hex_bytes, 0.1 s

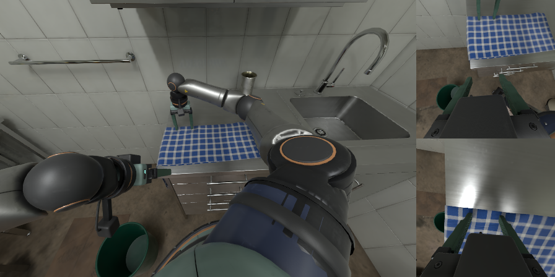R -119 472 501, 0 100 1, 99 0 11, 63. L -150 358 190, 10 86 50, 99 -12 2, 63. Head -48 48. Camera 1396, 0 74 67, 100 0 0

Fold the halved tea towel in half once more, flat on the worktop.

80080080080080080036880480E81E800800800352800800
